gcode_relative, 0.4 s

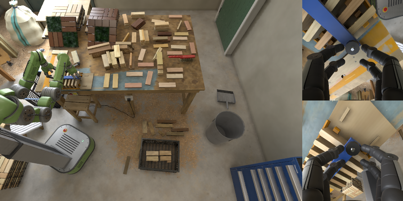R 575 23 853, 0 0 -100, -35 -93 0, 34, tips 18 -25 147, 18 25 147, -18 25 147, -18 -25 147. L 494 213 853, 1 0 -100, -96 27 -1, 35, tips 19 25 147, 18 -25 147, -18 -25 146, -18 24 147. Base. Camera 127 -971 2091, 40 20 -89, 47 -88 2

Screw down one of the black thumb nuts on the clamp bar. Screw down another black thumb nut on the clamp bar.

T1 G91 G1 X2.0 Y-15.5 Z-0.4 A0.0 B0.1 C50.1 S22.0
T1 M100 (thumb) 0.0 6.2 -0.5
T1 M100 (index) 0.0 -5.9 -0.1
T1 M100 (middle) 0.0 -4.4 0.1
T1 M100 (ring) 0.0 5.2 0.0
T2 G91 G1 X-15.2 Y-4.7 Z0.3 A0.0 B0.1 C50.2 S12.2
T2 M100 (thumb) -1.0 -6.6 0.8
T2 M100 (index) 0.0 6.0 -0.3
T2 M100 (middle) 0.0 4.3 0.1
T2 M100 (ring) 0.0 -4.7 0.1
